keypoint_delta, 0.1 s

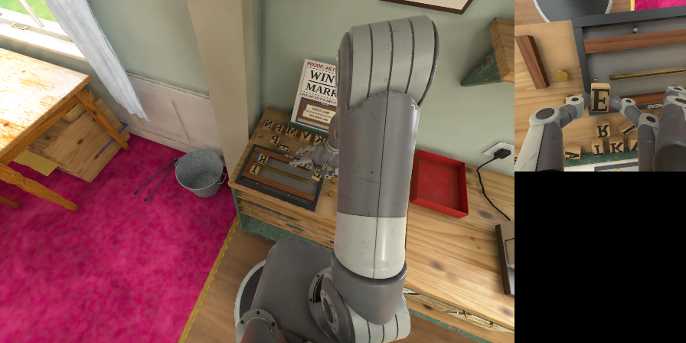R 253 784 447, -5 100 2, -86 -5 51, 30, tips 0 -28 176, 30 116 165, 0 25 178, -30 115 164. Base. Camera 877, 0 87 50, 100 0 0

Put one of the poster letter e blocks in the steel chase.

R446502524488500511511501493t500502500i500504496m500496499r500500500 B500500500
